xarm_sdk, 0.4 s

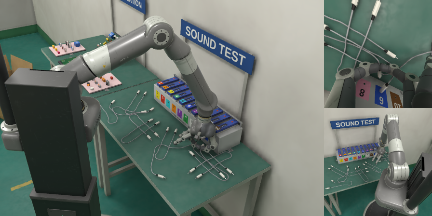R 275 -534 829, 0 -1 -100, 39 92 -1, 0, tips 0 -8 158, 30 125 157, 0 13 161, -30 125 157. Base. Camera -973 -443 1912, 82 7 -57, 9 -100 1
arm.set_servo_cartesian([274.7, -533.9, 829.1, -179.6, 0.1, 157.1])
arm.set_gripper_position(0)
arm.move_thumb(0.0, -7.8, 158.5)
arm.move_index(30.3, 124.5, 157.0)
arm.move_middle(0.0, 12.6, 160.7)
arm.move_ring(-30.3, 124.9, 156.9)
base.move(0.0, 0.0, 0.0)

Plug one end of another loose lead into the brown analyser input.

arm.set_servo_cartesian([275.0, -533.0, 843.9, -179.7, 0.0, 157.1])
arm.move_thumb(0.0, -7.1, 156.5)
arm.move_index(30.3, 117.6, 163.0)
arm.move_middle(0.0, 7.3, 158.7)
arm.move_ring(-30.3, 114.2, 166.0)
base.move(0.1, 0.0, 0.0)
